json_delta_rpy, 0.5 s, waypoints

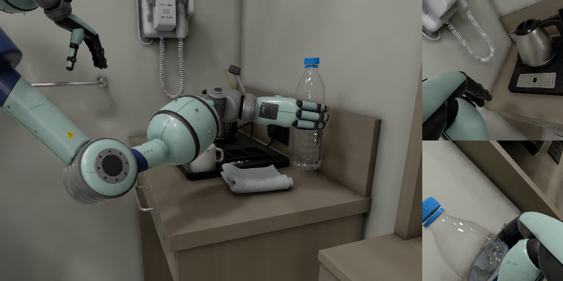R 591 -663 996, 86 -48 -17, -49 -87 0, 58, tips 15 11 124, 21 84 125, 4 85 125, -12 86 122. L 483 -84 1092, 0 0 -100, -100 0 0, 96, tips 15 12 123, 21 -106 124, 4 -106 125, -13 -107 122. Camera -191 -787 1135, 86 42 -27, 44 -90 0

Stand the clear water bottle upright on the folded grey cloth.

{"right": {"position": {"x": -27.6, "y": 90.1, "z": 4.0}, "rotation": {"roll": -0.4, "pitch": 1.2, "yaw": 0.0}, "grip": 0.45, "thumb": {"thumb_x": 3.3, "thumb_y": 19.3, "thumb_z": -2.6}, "index": {"index_x": 0.1, "index_y": -11.5, "index_z": -0.5}, "middle": {"middle_x": 0.3, "middle_y": -5.4, "middle_z": -0.8}, "ring": {"ring_x": -0.3, "ring_y": -2.5, "ring_z": -0.2}}, "left": {"position": {"x": 0.1, "y": 0.2, "z": 0.0}, "rotation": {"roll": -0.1, "pitch": -0.1, "yaw": 0.0}}}
